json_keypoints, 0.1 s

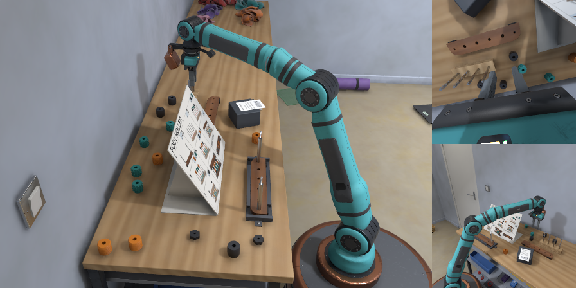R 833 -175 1059, 0 0 -100, -26 96 0, 34. Base. Camera 164 1198 1824, 31 -75 -58, -92 -38 0
{"arm": {"points": [833.0, -175.7, 1178.5, 839.8, -201.5, 1058.4, 825.5, -149.3, 1058.6]}, "base": [0.0, 0.0, 0.000]}

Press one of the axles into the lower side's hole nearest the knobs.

{"arm": {"points": [875.6, -220.9, 1156.4, 882.4, -244.5, 1036.3, 867.9, -196.5, 1036.6]}}
